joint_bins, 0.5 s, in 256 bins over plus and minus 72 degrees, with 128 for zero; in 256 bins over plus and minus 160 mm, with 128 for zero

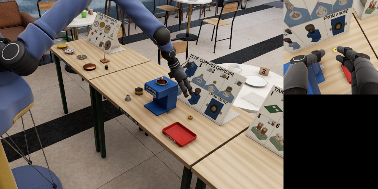R joints 129 19 108 106 40 1 -74, 488 -952 956, 23 -40 -89, -85 -53 2, 33, tips 0 -29 177, 15 27 179, -15 28 178. Torso joints 588. Base. Camera -725 -1130 1683, 79 29 -53, 36 -93 2

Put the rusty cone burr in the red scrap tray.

135 119 125 125 139 161 129 56 128 128 128 128 128 128 128 128 128 129 128 128 128
